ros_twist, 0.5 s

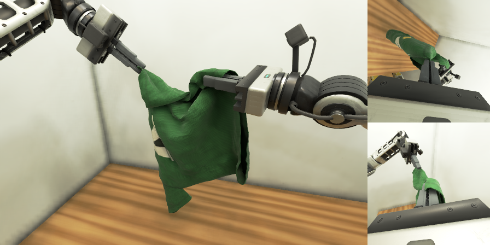R 497 34 1262, 41 91 8, 87 -42 26, 3. L 520 205 1287, 18 -74 -65, 10 -64 76, 2. Base. Head 11 21. Camera 131 18 1303, 92 19 -35, 20 -98 0

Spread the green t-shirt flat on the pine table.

right_twist: {linear: {x: -0.014, y: -0.049, z: 0.054}, angular: {x: -0.66, y: -0.06, z: -0.26}}
right_gripper: {position: 0.006}
left_twist: {linear: {x: 0.030, y: -0.009, z: -0.078}, angular: {x: 0.04, y: -0.18, z: -0.06}}
left_gripper: {position: 0.040}
cmd_vel: {linear: {x: 0.000, y: 0.000}, angular: {z: 0.000}}
head: {pan: 0.00, tilt: 0.00}
